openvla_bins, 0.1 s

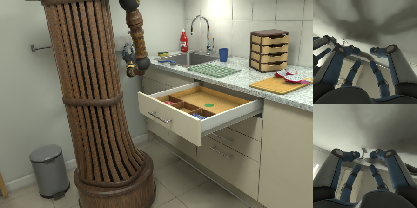R -243 -516 2451, -8 -88 47, -45 -39 -81, 47, tips 0 -34 179, 33 0 179, 0 33 179, -33 0 179. L -414 -465 2357, 8 -85 53, -89 17 42, 46, tips 0 34 178, 32 0 179, 0 -32 179, -34 0 179. Base. Camera 1413, -8 -93 -35

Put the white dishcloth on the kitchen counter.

128 128 128 128 128 128 51 128 129 128 127 128 128 128 127 128 129 128 128 128 128 128 128 128 128 50 128 127 128 127 128 128 128 129 128 129 128 128 128 128 128
